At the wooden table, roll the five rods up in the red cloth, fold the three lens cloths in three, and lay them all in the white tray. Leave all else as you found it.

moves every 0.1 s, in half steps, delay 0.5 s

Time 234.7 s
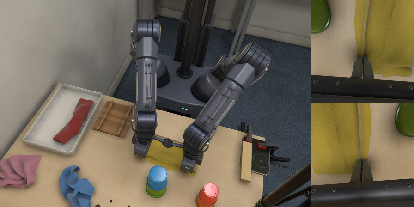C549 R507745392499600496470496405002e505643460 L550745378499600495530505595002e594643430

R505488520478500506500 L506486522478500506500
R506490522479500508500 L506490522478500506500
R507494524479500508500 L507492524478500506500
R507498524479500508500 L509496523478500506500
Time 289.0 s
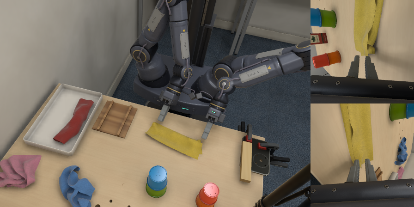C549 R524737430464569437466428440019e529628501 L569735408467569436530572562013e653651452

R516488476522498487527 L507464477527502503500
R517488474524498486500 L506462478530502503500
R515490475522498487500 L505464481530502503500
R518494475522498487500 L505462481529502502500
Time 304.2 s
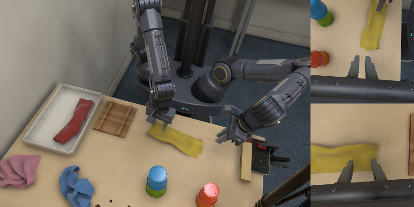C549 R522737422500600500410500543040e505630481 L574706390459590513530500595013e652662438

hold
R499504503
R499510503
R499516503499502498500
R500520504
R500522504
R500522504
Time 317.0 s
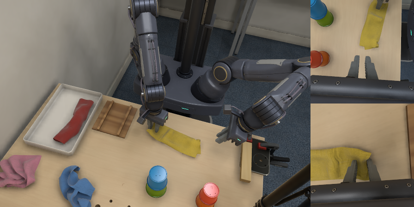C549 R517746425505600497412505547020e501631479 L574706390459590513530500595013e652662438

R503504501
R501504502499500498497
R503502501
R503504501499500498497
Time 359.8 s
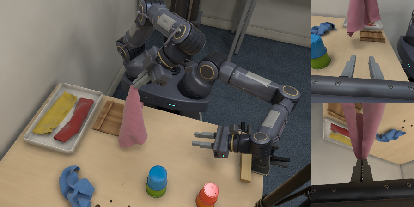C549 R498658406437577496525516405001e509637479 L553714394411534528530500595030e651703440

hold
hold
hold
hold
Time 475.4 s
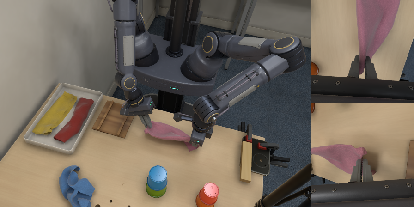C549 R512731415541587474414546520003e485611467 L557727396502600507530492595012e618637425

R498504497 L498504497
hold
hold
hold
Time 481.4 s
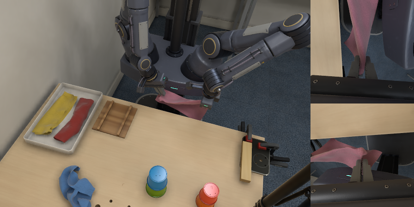C549 R527732464546589506416541536003e495604478 L574731450509595530529469591012e627624441

R489510469 L489508465498500501500
R488504468496500500500 L488504463
R487502466494500501500 L488504463
R487502466491502501500 L485502462497500499500
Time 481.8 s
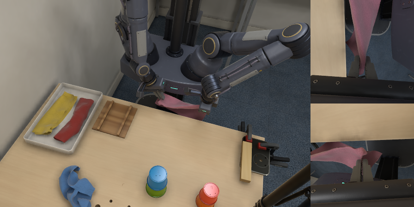C549 R526738461546589506416541536003e494609470 L573736446509595529528469591012e627630435

R489500465491502501500 L487500461
R487500466494500501500 L488500463
R489500465494500501500 L488500463498500501500
R487500466493500500500 L486500464
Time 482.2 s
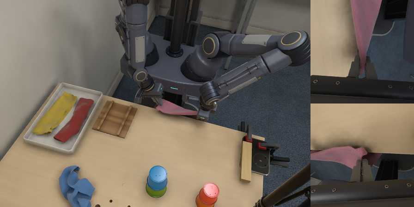C549 R524740455546589503416542534003e495611468 L570738438509595529529470591012e626634432

R487500466491500501500 L486500464
R487500466491500501500 L488500463498500501500e494520485
R490500467492500502500 L488500463
R489500465494500501500e503506494 L488500463497500499500
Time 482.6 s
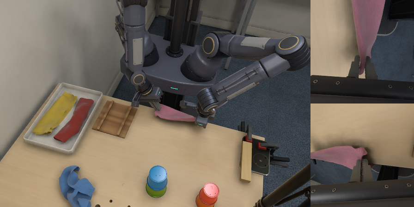C549 R522740447545589499416543533003e493612466 L568738430509596528529471591012e624636429

R487500466493500500500e502506492 L488500463497500499500
R487500466493500500500e497508490 L486500464
R487500466491502501500e495506491 L486502464498500501500
R488500468492500502500e495506491 L488502463
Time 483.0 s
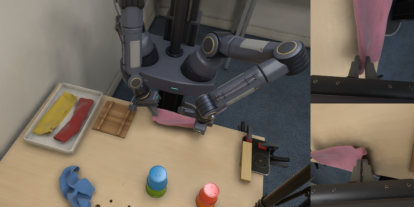C549 R519740439545589493416544530003e492613465 L565739422508596527529472591012e622639426

R489498465491500501500e495508491 L488500463
R489500465493500500500e495510491 L488500463497500499500
R488500468493500500500e494510490 L486500464
R488500468494500501500e494510490 L485502462
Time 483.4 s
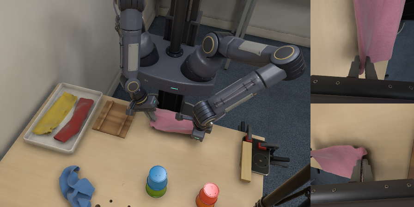C549 R517741432544589489416546528003e491614463 L563739414508596526529472592012e620642423

R489500465494500501500e496510489 L488502463498500501500
R487502466496500500500e500512488 L489502465
R487500466496502500500 L488500463
R488500468 L487500466497500499500
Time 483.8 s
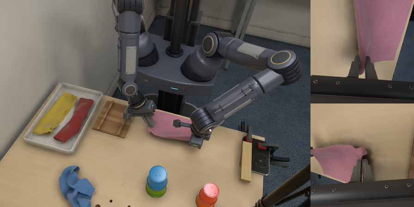C549 R514741424544588484415547526003e490616462 L560740406508596525529473592012e617644420

R489500469 L488500468
R491500473 L490500471
R491500477 L490500476498500501500
R494500482 L492500482
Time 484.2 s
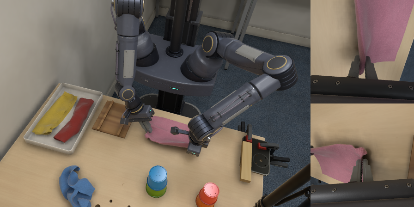C549 R512741417543588481415547524003e490618460 L558740398508597525529474592012e614648417

R494498485 L494500485
R496498489 L496500489
R497498495 L498498492
hold
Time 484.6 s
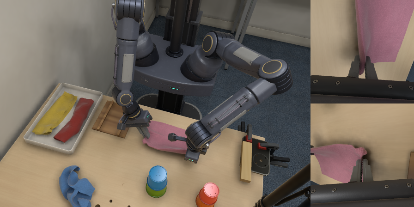C549 R510742411543588481415547524003e491620457 L556741392508597524529475592012e611650415

hold
hold
R498500501502498499500 L498500501503500498500
R498502501502498496500 L497502499508500498500
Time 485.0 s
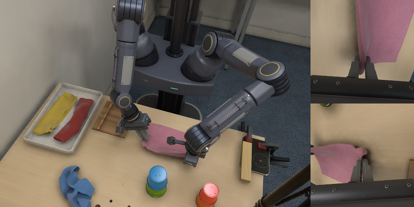C549 R509742408543588481415547524003e491621457 L555741389508597524529475592012e609651414

R497504499502500496500 L495504496512500497500
R497504499502500496500 L497504495514500496500
R497502499502500496500 L497506495513500495500
R496502498504500495500 L499506494513500495500
R497502499 L496504498511500496500
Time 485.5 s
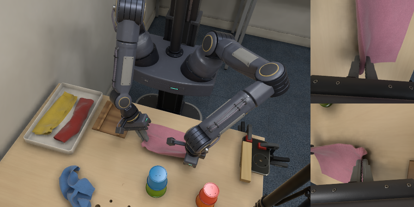C549 R509742408544588482415547524003e491622456 L555741388508596526529473592012e608652413

R497502499502500496500 L497502499510500497500
L498500501506500499504
hold
hold
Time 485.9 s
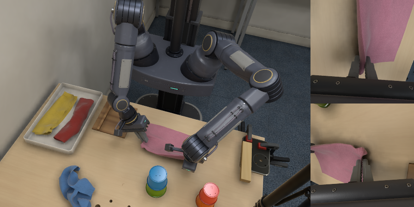C549 R509743407547587484417549525003e490623455 L554743387511593535528463589011e604656411

R499498503
hold
hold
hold
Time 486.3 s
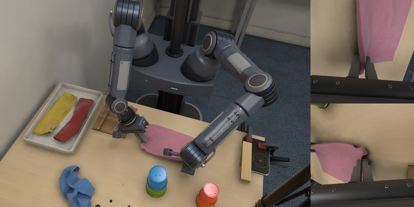C549 R509743407548586485418550526003e489624454 L554743386512591540527458587011e602659409

R499500503500500500511 L501498502500500500515
hold
hold
L498498501
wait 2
L499498503
hold
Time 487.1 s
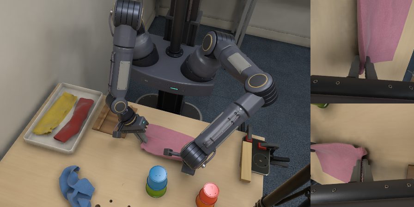C549 R509743407548586485418550526003e489624454 L554743386512591540527458587013e602659410

R497494502 L499494498
R493486504 L497486495
R490480503 L495478491
R489480504 L495476491
R489480504 L497478490e495500499
R490480506 L496478489e495502499
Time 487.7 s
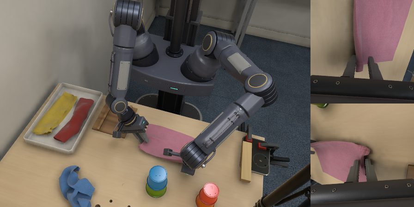C549 R508743407548586485418550526014e489624454 L554743386512591540527458586026e601659409

R491482505 L497484490
L498490497
hold
hold
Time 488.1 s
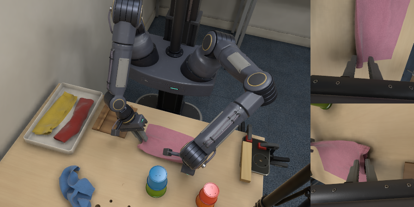C549 R507740408548586485417550526014e488621456 L553739384512591540527458586026e600657410

hold
hold
R499498503500500500516 L499498503497500499504
R499494503 L499494503
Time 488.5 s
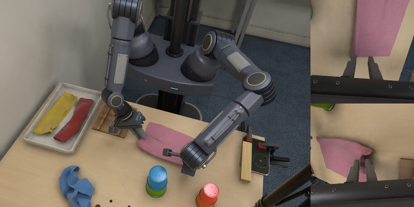C549 R505737408548586485418550526014e488620457 L553736382512591540527458587026e600657409

R498492504500498500500 L502490503496500500500
R497488502498496501500 L502488503495502503500
R497486502498492504500 L503486505493502504500
R498482504499486505500e517494506 L502484508492502502500
R499480505497478506500e520494507 L504480511492502502500
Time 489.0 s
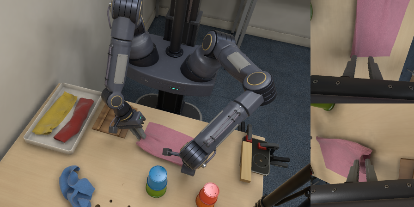C549 R505737408548587485417550526017e488620458 L553736383512591539527459587026e600657410

R500478507494472510500 L506482515492502502500
R500476512493468511500 L508484518492500502500
R503478517495468512500 L510488524492500502500
R503484521495468512500 L511490526490502503500
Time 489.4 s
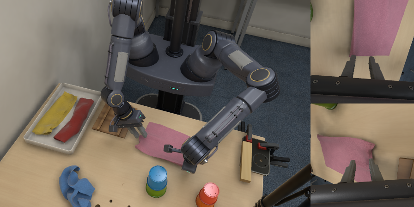C549 R505733408547588488414548519030e490618459 L553733384511593534529464589030e603653411

R506488522495470512500 L509494527490502503500
R508490525494468510500 L509496527492502502500
R510494524494468510500 L509498527493502504500
R511498526494468510500 L511498526493502504500
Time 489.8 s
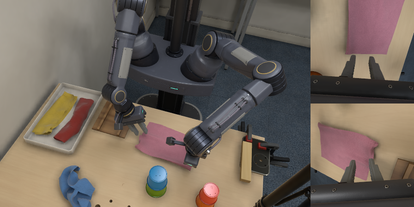C549 R505729411541591494409541497030e493615462 L555730387510595529531470590030e607648415

R511500526494468513500 L510498529492502502500e524488516
R511502526494468513500 L509498527492502502500
R510504524495468512500 L509500527492502502500
R510506524494468510500e524498509 L511502526492502502500
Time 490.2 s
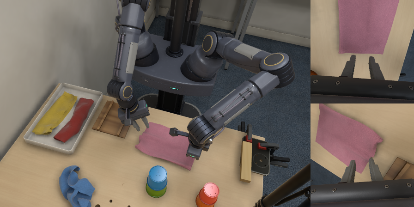C549 R507728415535594499409533474030e496613465 L557730393507597523533476591030e612643419

R508508525494470510500 L509502527492502502500
R508508525495470512500 L509504527492502502500
R510510524495468512500 L506506526492502502500
R508512521494468510500 L507506524492502502500
